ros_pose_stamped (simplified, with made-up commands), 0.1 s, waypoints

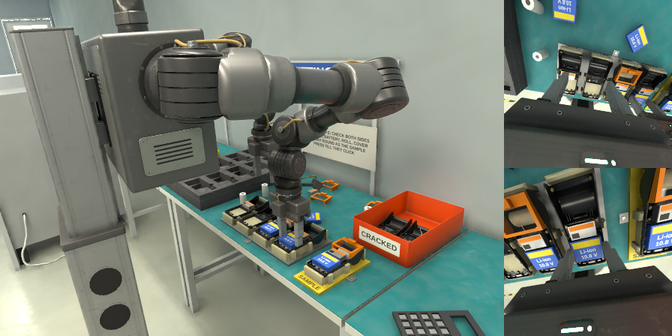R 341 -99 50, 0 0 -100, 11 -99 0, 52. L 400 113 147, 0 0 -100, 10 -99 0, 69. Base. Camera -121 -793 553, 44 83 -34, 87 -49 -8
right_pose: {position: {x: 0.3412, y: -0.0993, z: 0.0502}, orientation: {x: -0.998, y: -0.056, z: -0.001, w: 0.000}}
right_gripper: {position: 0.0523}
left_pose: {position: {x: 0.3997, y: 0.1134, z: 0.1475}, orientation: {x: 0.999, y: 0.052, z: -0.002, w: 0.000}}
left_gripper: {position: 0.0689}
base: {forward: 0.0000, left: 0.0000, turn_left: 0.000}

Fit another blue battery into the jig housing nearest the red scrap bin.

right_pose: {position: {x: 0.3413, y: -0.0993, z: 0.0391}, orientation: {x: -0.999, y: -0.052, z: 0.001, w: 0.001}}
right_gripper: {position: 0.0442}
left_pose: {position: {x: 0.4007, y: 0.1127, z: 0.1472}, orientation: {x: 0.999, y: 0.052, z: -0.002, w: 0.000}}
base: {forward: 0.0000, left: 0.0000, turn_left: -0.001}
